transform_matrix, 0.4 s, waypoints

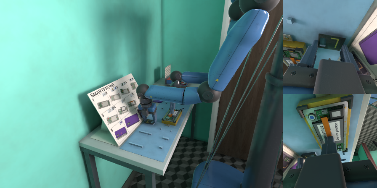R 400 10 826, 3 34 -94, -100 7 -1, 0. L 511 113 809, -2 -33 -94, 100 -7 0, 57. Base. Camera 210 917 1309, 37 -85 -36, -92 -38 -5
right matrix: -0.062 -0.998 0.028 0.400 -0.940 0.068 0.336 0.010 -0.337 -0.005 -0.942 0.826; gripper: 0.000
left matrix: 0.066 0.998 -0.022 0.511 0.941 -0.069 -0.331 0.113 -0.332 0.002 -0.943 0.809; gripper: 0.057
base: 0.000 0.000 0.000

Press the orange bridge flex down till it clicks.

right matrix: -0.052 -0.998 0.021 0.400 -0.941 0.056 0.335 0.009 -0.335 -0.002 -0.942 0.815
left matrix: 0.066 0.998 -0.018 0.512 0.941 -0.068 -0.330 0.113 -0.331 0.005 -0.944 0.809; gripper: 0.048
